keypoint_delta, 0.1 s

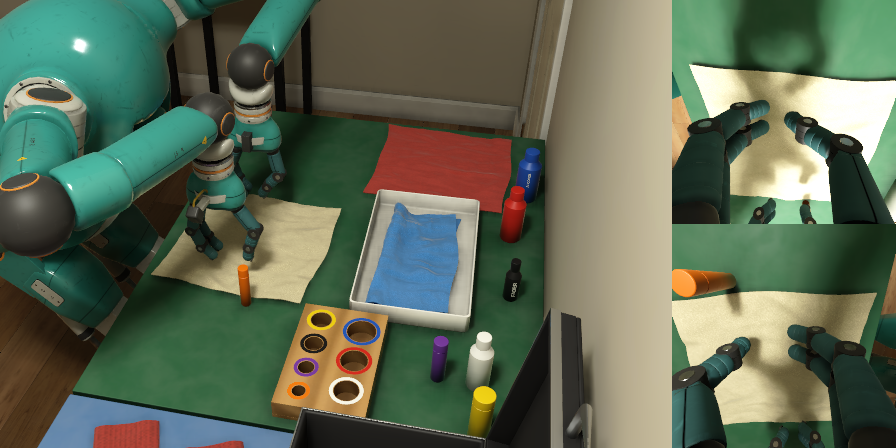R -182 794 956, -1 100 0, -97 -1 26, 38, tips 0 -43 146, 12 12 147, -12 12 146. L -138 796 1118, -1 100 0, 97 1 -26, 14, tips 0 9 145, 12 -22 147, -12 -23 147. Base. Camera 847, 0 62 79, 100 0 0

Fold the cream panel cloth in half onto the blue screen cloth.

R500500500496500501504500499t500500500i500500500m500500500 L500500500504500499496500501t500513501i500508500m500508500 B500500500
